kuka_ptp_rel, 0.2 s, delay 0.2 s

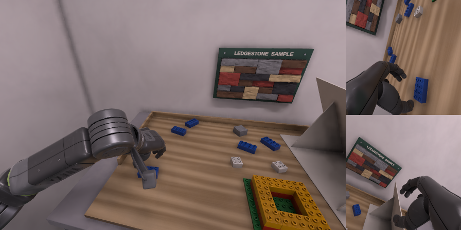R joints 151 70 -86 118 67 -97 56, 447 -370 359, 49 -18 -85, 80 -30 52, 50, tips 15 14 124, 24 79 125, 7 79 125, -10 40 66, -22 39 59. L joints 85 33 -56 119 51 -96 18, 514 97 82, 29 29 -91, -72 70 0, 54, tips 15 -13 124, 24 -82 125, 6 -83 125, -10 -40 66, -21 -39 59. Torso joints 177. Base. Camera 176 2 425, 87 4 -48, 4 -100 -1

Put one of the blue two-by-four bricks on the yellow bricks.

L: PTP_REL {A1 1.61, A2 0.33, A3 -1.70, A4 -1.44, A5 1.24, A6 -1.05, A7 12.55}
L: GRIP(47.7)
L: SET_thumb({thumb_x 0.0, thumb_y 0.4, thumb_z 0.0})
L: SET_index({index_x 0.0, index_y -0.6, index_z 0.0})
L: SET_ring({ring_x -0.1, ring_y 0.0, ring_z 1.0})
L: SET_little({little_x -0.2, little_y 0.0, little_z -0.3})
